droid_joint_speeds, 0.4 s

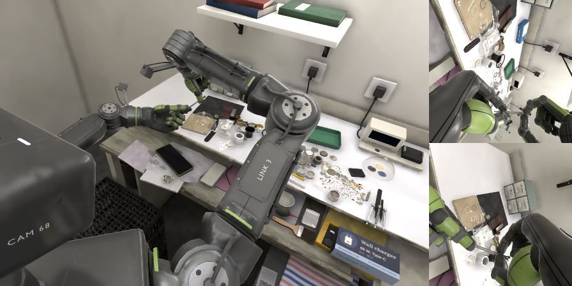R joints 124 46 -106 90 75 -92 40, 543 -330 1112, -14 -37 -92, 98 -17 -8, 0, tips 17 37 106, 19 51 108, 6 44 67, -10 42 59, -22 41 54. L joints 75 -10 -64 42 132 -48 78, 543 -280 1086, -32 -84 43, -35 53 77, 0, tips 15 -40 125, 16 -56 126, 6 -44 70, -10 -40 62, -22 -39 56. Torso joints 369. Camera -110 -171 1544, 71 -23 -67, -25 -97 7

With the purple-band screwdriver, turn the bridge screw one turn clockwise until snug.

[0.00, 0.00, 0.00, 0.00, 0.00, 0.00, 0.00, 0.90, 0.000, -0.028, 0.005, -0.003, 0.033, 0.000, 0.000, 0.000, 0.004, 0.000, 0.000, 0.004, -0.001, 0.000, 0.003, 0.00, 0.00, 0.00, 0.00, 0.00, 0.00, 0.00, 1.00, 0.002, 0.003, -0.001, 0.001, 0.003, 0.000, 0.000, 0.000, -0.004, 0.000, -0.002, -0.002, 0.000, -0.003, -0.001, 0.000]
